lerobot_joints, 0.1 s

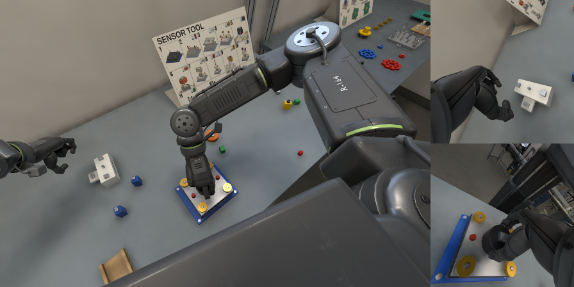R joints 91 29 -116 113 120 -70 -103, 300 -74 79, -1 0 -100, -99 11 1, 51, tips 12 7 105, 20 70 105, 5 71 105, -9 35 47, -18 35 43. L joints 107 70 -125 118 62 -38 38, 492 257 131, 0 0 -100, -92 40 0, 20, tips 14 -17 90, 14 -62 92, 5 -36 62, -8 -34 55, -18 -32 50. Torso joints 747. Base. Head -23 57. Camera 118 -26 583, 50 -21 -84, -39 -92 0
{"right_j1.pos": 90.6, "right_j2.pos": 28.8, "right_j3.pos": -116.0, "right_j4.pos": 113.3, "right_j5.pos": 120.1, "right_j6.pos": -69.7, "right_j7.pos": -103.0, "right_grip.pos": 63, "right_thumb_x.pos": 12.3, "right_thumb_y.pos": 6.7, "right_thumb_z.pos": 104.6, "right_index_x.pos": 20.0, "right_index_y.pos": 69.9, "right_index_z.pos": 105.5, "right_middle_x.pos": 4.8, "right_middle_y.pos": 70.6, "right_middle_z.pos": 105.4, "right_ring_x.pos": -8.6, "right_ring_y.pos": 35.1, "right_ring_z.pos": 47.4, "right_little_x.pos": -18.3, "right_little_y.pos": 34.8, "right_little_z.pos": 43.2, "left_j1.pos": 106.9, "left_j2.pos": 69.6, "left_j3.pos": -125.0, "left_j4.pos": 118.4, "left_j5.pos": 62.4, "left_j6.pos": -38.1, "left_j7.pos": 38.5, "left_grip.pos": 24, "left_thumb_x.pos": 13.7, "left_thumb_y.pos": -16.9, "left_thumb_z.pos": 90.1, "left_index_x.pos": 13.9, "left_index_y.pos": -62.0, "left_index_z.pos": 91.6, "left_middle_x.pos": 5.3, "left_middle_y.pos": -36.3, "left_middle_z.pos": 62.0, "left_ring_x.pos": -8.5, "left_ring_y.pos": -34.0, "left_ring_z.pos": 55.2, "left_little_x.pos": -18.0, "left_little_y.pos": -32.4, "left_little_z.pos": 49.6, "t1.pos": 747.1, "forward.pos": 0.0, "left.pos": 0.0, "turn_left.pos": 0.0, "pan.pos": -22.8, "tilt.pos": 57.2}

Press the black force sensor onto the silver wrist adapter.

{"right_j1.pos": 90.1, "right_j2.pos": 28.6, "right_j3.pos": -116.2, "right_j4.pos": 112.9, "right_j5.pos": 119.7, "right_j6.pos": -69.4, "right_j7.pos": -103.2, "right_grip.pos": 45, "right_thumb_x.pos": 13.8, "right_thumb_y.pos": 32.8, "right_thumb_z.pos": 100.5, "right_index_x.pos": 18.8, "right_index_y.pos": 56.8, "right_index_z.pos": 104.0, "right_middle_x.pos": 5.5, "right_middle_y.pos": 57.1, "right_middle_z.pos": 102.9, "right_ring_x.pos": -8.7, "right_ring_y.pos": 35.3, "right_ring_z.pos": 47.1, "right_little_x.pos": -18.0, "right_little_y.pos": 34.8, "right_little_z.pos": 43.3, "left_j1.pos": 106.9, "left_j2.pos": 69.6, "left_j3.pos": -125.0, "left_j4.pos": 118.4, "left_j5.pos": 62.4, "left_j6.pos": -38.1, "left_j7.pos": 38.5, "left_grip.pos": 25, "left_thumb_x.pos": 13.6, "left_thumb_y.pos": -16.1, "left_thumb_z.pos": 90.6, "left_index_x.pos": 14.6, "left_index_y.pos": -61.8, "left_index_z.pos": 91.3, "left_middle_x.pos": 5.3, "left_middle_y.pos": -36.3, "left_middle_z.pos": 62.2, "left_ring_x.pos": -8.6, "left_ring_y.pos": -34.0, "left_ring_z.pos": 55.0, "left_little_x.pos": -17.5, "left_little_y.pos": -32.4, "left_little_z.pos": 49.0, "t1.pos": 747.1, "forward.pos": 0.0, "left.pos": 0.0, "turn_left.pos": 0.0, "pan.pos": -22.8, "tilt.pos": 57.2}
